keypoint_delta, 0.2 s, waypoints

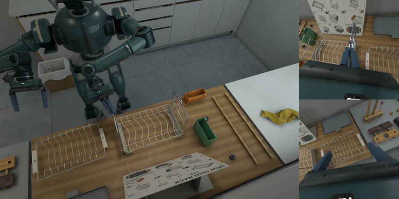R -504 695 431, 11 70 -70, -99 0 -15, 110. L -155 727 435, 45 68 -58, -89 33 -31, 5. Base. Camera 1000, 2 82 57, 100 -3 0

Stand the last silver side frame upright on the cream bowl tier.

R499500500502500501502500499 L500510500505497501496501498 B500500500
